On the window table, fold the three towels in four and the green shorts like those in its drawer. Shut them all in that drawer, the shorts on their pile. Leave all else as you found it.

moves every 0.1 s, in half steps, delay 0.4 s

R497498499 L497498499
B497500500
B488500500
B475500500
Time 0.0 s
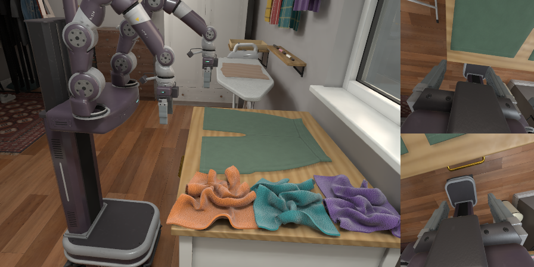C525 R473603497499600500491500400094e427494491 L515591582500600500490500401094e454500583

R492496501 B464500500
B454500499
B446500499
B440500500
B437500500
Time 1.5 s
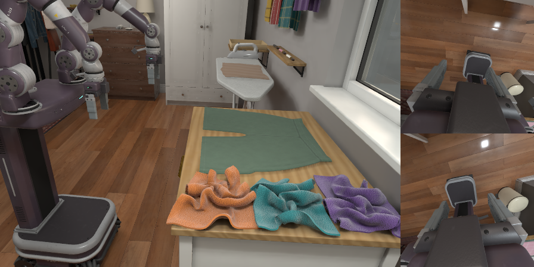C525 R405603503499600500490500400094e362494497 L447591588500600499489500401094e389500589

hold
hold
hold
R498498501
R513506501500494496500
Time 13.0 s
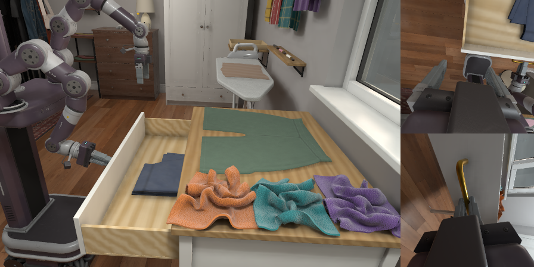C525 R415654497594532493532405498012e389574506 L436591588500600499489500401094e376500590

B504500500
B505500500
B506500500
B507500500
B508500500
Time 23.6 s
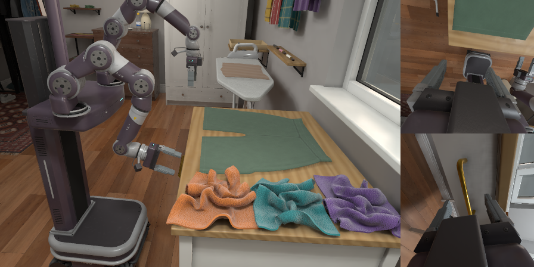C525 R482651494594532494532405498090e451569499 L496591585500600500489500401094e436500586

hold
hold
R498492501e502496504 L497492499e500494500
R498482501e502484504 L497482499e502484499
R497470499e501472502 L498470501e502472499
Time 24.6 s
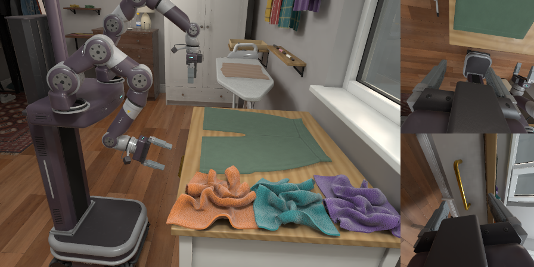C525 R474644494594532494532405498094e449565503 L496587585500600500489500401094e435497586

R499458498e500460500 L498458501e502460499
R500458500e501458502 L497458499e502460499
R498460501e499462503 L497460499e502460499
R497458499e498462501 L497460499e502460499
R497458499e500460500 L497458499e502460499
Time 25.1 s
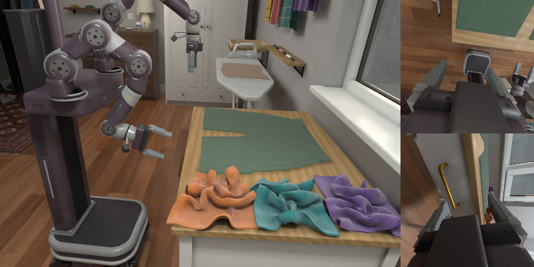C525 R474631494594532494532405498094e449552503 L496574585500600500489500401094e435485586

R498458501e500460500 L497458499e502460499
R500456500e501458502 L498456501e502460499
R499458498e500460500 L498458501e502460499
R497460499e500462500 L497460499e502460499
R497458499e500460500 L497458499e502460499
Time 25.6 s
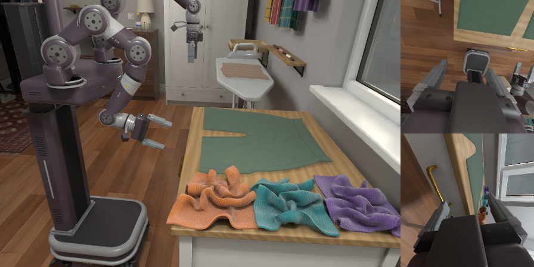C525 R474620494594532494532405498094e449541503 L496562585500600500489500401094e435474586

R497458499e500460500 L497458499e502460499
R498464501e501466502 L497462499e504462500
R498472501e499474503 L497472499e506466499
R497484499 L500484500e504478500
hold
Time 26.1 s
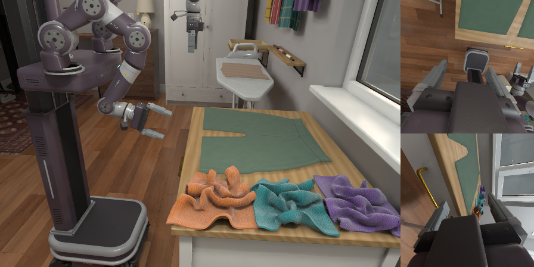C525 R474608494594532494532405498094e449530503 L496551585500600500489500401094e435462586

L497496499
hold
hold
hold
R510496498506504504500 L503510497
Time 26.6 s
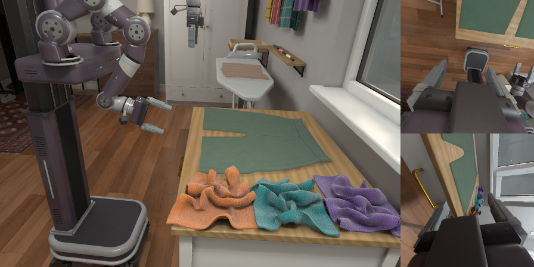C525 R474604494594532494532405498094e449524503 L496547585500600500489500401094e436455586

R523494497514508507500 L508522492499500498500
R533494497521512513500 L513532490500500496500
R540494496526514515500 L519538488500498496500
R543492494529516516500 L518542486500498496500
R543492494527516517500 L518544486
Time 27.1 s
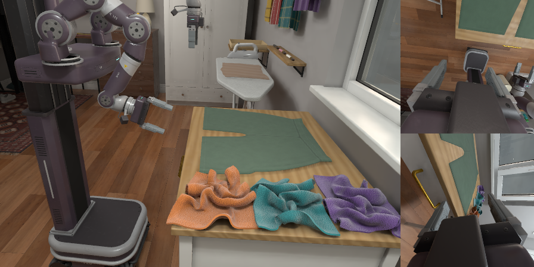C525 R476603494594534493534406495094e449522503 L497548584500600499489499401094e436456586

R541492495527516517500 L518544486500500496500
R540494496527516517500 L518544486499500494500
R540494496527516517500 L518542486499498494500
R540494496525518518500 L518542486
R539496494526518519500 L518544486498500496500
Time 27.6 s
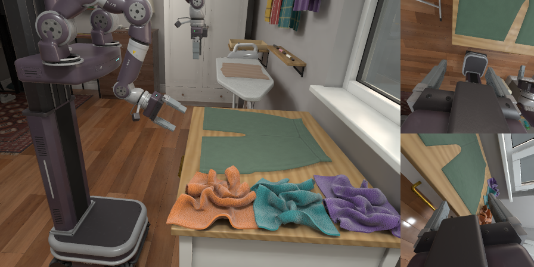C525 R487602493587549491544416467094e451508500 L502560581503600500490500400094e443461584

R537496495525518518500 L519544488499500494500
R536496493525518518500 L518542486499498494500
R534498492523520518500 L518542486
R534498492523520518500 L518544486500500496500
R531500491521520519500 L519544488499500494500
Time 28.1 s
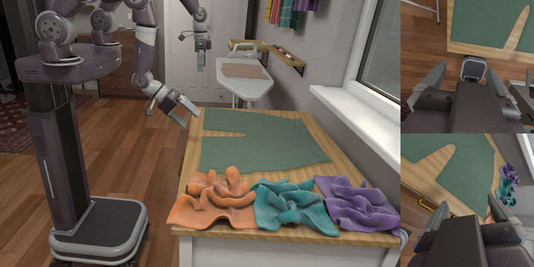C525 R499602491576565491548436440094e452496497 L508573577507600499491500400094e451468582

R528502490521522519500 L518542486499498494500
R528502490521522519500 L518542486
R525502487519522518500 L518544486500498496500
R524502485517524519500 L519544488
R521506482517524519500 L519544488498500494500
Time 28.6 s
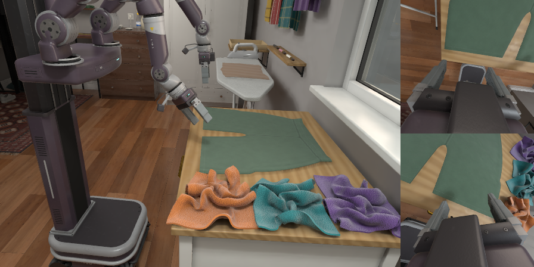C525 R508602489562578493543459420094e452490493 L514585573511599499492500400094e458477580

R518506481517524519500 L518542486498500494500
R515504485512520517500 L512534488500498496500
R507504491509514511500 L509524492
R502506495508512509500 L508520494
R504504489507514510500 L508522494498500496500
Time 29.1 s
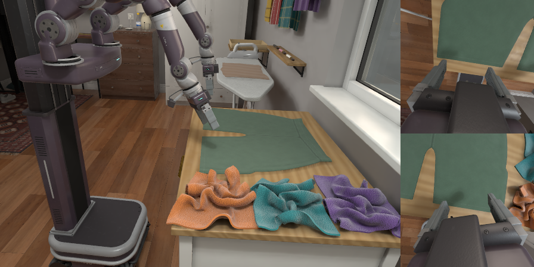C525 R516604485545589496529481406094e455491489 L519598569514599499493500400094e464488577

R505504481506520515500 L510532493
R504510474509526520500 L511542491501500497500
R505518472509528520500 L511548491501500497500
R506528473508526518500 L510546493
R508548483506516513500 L508542494
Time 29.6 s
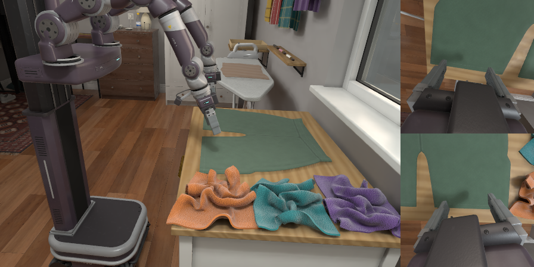C525 R518606482534594498515493401094e459493486 L523606567516599499494500400094e468496575

R508562492502508506500 L505536496
R507554497 L503526497
R504536500 L499516498
R501516502 L498506501
hold
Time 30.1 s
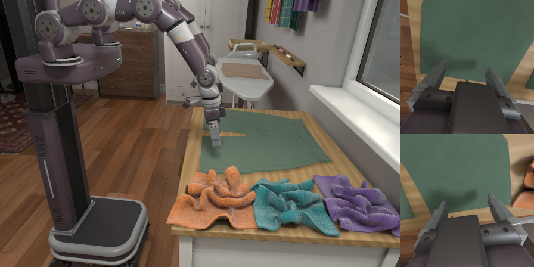C525 R520615476518598500495501400094e463504482 L526619565517599499494500400094e471508574

hold
hold
hold
hold
L498496501
